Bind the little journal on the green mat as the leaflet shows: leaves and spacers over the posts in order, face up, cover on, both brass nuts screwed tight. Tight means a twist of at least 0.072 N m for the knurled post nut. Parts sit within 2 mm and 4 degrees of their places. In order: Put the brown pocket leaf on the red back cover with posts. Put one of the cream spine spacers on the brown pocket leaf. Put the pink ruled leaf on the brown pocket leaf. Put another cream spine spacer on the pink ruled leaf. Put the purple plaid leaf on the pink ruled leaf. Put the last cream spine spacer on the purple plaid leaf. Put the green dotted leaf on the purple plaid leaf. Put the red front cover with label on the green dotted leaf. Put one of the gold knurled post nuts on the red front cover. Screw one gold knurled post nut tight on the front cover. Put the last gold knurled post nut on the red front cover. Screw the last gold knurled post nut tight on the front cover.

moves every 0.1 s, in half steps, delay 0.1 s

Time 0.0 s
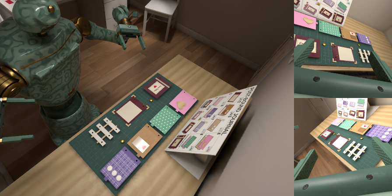C553 R419629317591529528521526406110e326672302 L497637426539535415419468450110e470679510

hold
R498494500 L498494500e497492507
R496484501e504490499 L496484501e490472521
R495470503500500498500e504480499 L497468503500500498500e482452531
R495458503e502466498 L497456503e480438531
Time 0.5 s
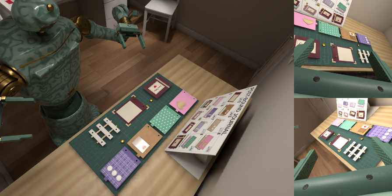C553 R418627317591529528521526406110e326671301 L497634426539535415419469450110e470676512

R496448501e501452494 L497448503e484430528
R498442500e502444489 L498442500e487426523
R500448500e499448494 L498448500e486434520
R498452500e496452499 L498452502e485440516
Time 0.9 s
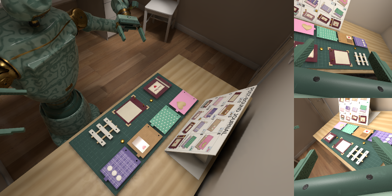C553 R418615317592529528521525406110e327661300 L497623427539534415419469450110e467662518

R498454500e494454501 L498456502e485444514
R500456500e494454501 L500456500e486444511
R500456500e494452499 L500454500e488444511
R500456500e494452499 L500454500e488444511
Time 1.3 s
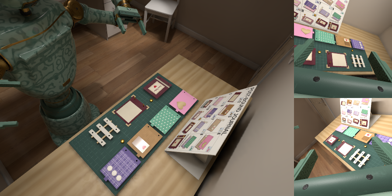C553 R418606317592529528521525406110e326651300 L497614427539534415419469450110e464649521

R500458500e494456501 L500458500e488448511
R500460500e494458501 L500460500e488450509
R500458500e496456501 L502460502e488448511
R500458500e496456501 L502460502e488446511
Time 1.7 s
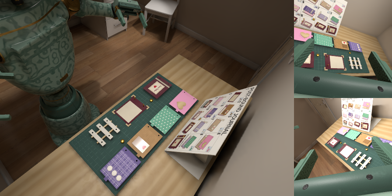C553 R418597317592529528521525406110e325641300 L497605427539534415419469450110e461638523

R502462500e497460503 L500464500e486448511
R502472498500500500500e495468507 L500472500e484454512
Re499484506 L502488500500500502500e488468511
R500498500 Le495484507
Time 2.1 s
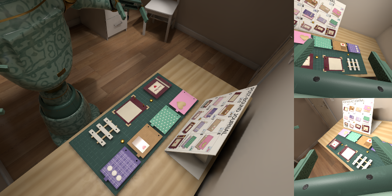C553 R418591317591529528521525406110e324633300 L497598427539534415419469450110e459627525

hold
hold
hold
R500498502 L498500500
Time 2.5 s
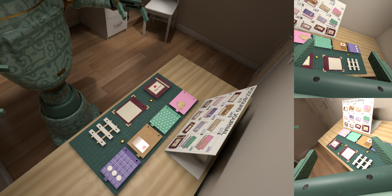C553 R419591317591529528521525406110e324633301 L497599426539535415419468450110e458625526

R510512506498494500500 L499514494502508498500
R522528514496488501500 L497534486505516495500
R536550523492480502500 L497562476508530490500
R548568530488472503500 L495584468511540487500
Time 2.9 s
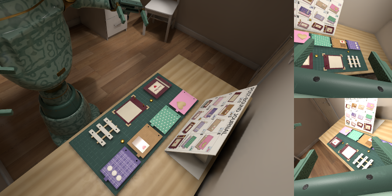C553 R422595319590530533526524406110e324633301 L497604424533536413415472456110e457627526

R557580536486468503500 L494600464511546485500
R560586538486466501500 L494606462513548485500
R560586540486464501500 L492606465513548485500
R560586538486466501500e547474473 L493606467515550484500
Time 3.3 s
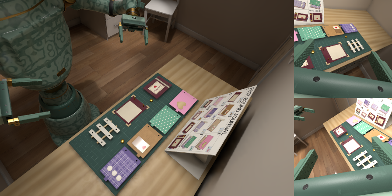C553 R434612327579536550547515413110e327631298 L496625417507541409402484485110e457634522

R559588536484466504500e565494477 L493606467515550484500
R559588534484466502500e581522488 L495606468513548485500
R559588534486466501500e592540500 L495602470513546485500
R559588536486466503500e596544509 L496594474513542485500
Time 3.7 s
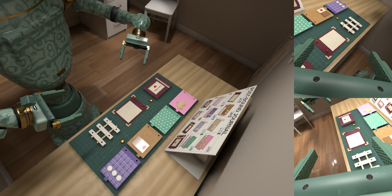C553 R446631334564543564568507427110e340630294 L494648410480550416402494520110e461638513

R559588536484466504500e598538517 L498570480509532488500
R559588536484466502500 L497546488506522492500
R557584534484468502500 L497522497503512495500
R552578531486470501500 L500506500
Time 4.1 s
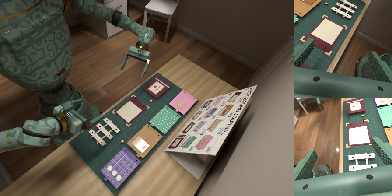C553 R459650341545552573584502446110e361638297 L493661406466557425409500541110e466639503

R538558524488478503500
R524538515492486502500
R512518508
hold
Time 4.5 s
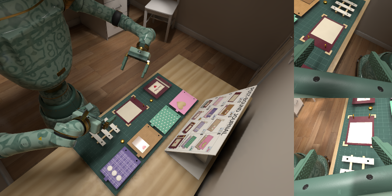C553 R466661345533557575591500459110e375640301 L493662406466557425409500541110e466639502

hold
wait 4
R498498498
hold
hold
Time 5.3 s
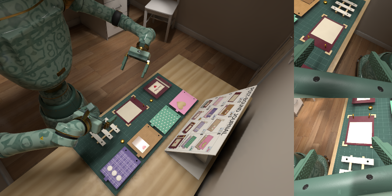C553 R466662345534557575591500459110e376640301 L493662406466557425409500541110e466639502

hold
B501501499
B503502498
B505505496
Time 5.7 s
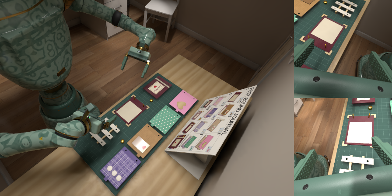C553 R466661345534557575591500458110e376640301 L493662406466557425409500541110e466639502

B508508493
B511511491
B514513489
B517515486
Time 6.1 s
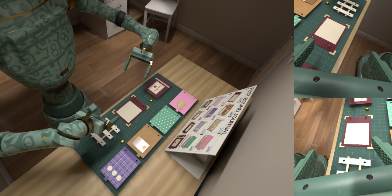C553 R470661345536557574590500456110e378640303 L498662405465557426410500543110e472639502

B519517484
B521519483
R500498502 B523521482
B525523480
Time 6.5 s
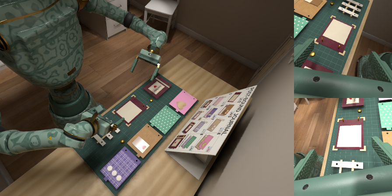C553 R476661343539557572588500452110e382640305 L507662402461557427412500547110e485639500

B526524479
B527525478
B528525477
B528525477
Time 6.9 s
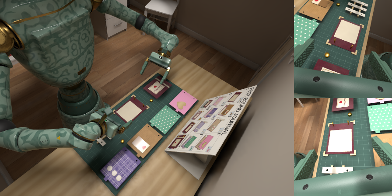C553 R485661341543557570585500447110e389640309 L520662398457557430415500553110e503639497

B528526477
B528526477
B527525478
B526523479
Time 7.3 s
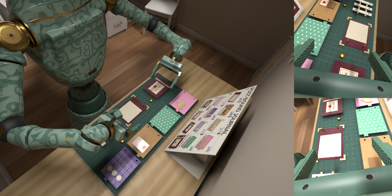C553 R495661338548557566581500441110e396640312 L533662392452557433419500558110e523639493

B525522480
B523521481
B521520483
B519518485
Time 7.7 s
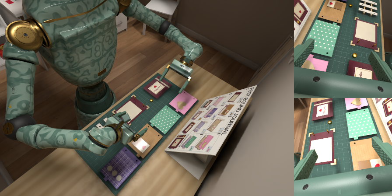C553 R502661335552557564577500437110e403640315 L544662386448557436422500563110e540639487

B517516486
B515513488
B512511490
B509508493
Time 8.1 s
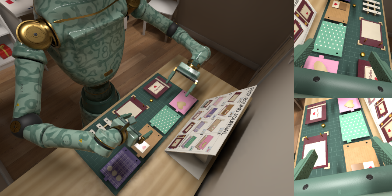C553 R508661332554557562575500434110e407640317 L551662382446557438425500566110e552639483

B506506495
hold
hold
hold
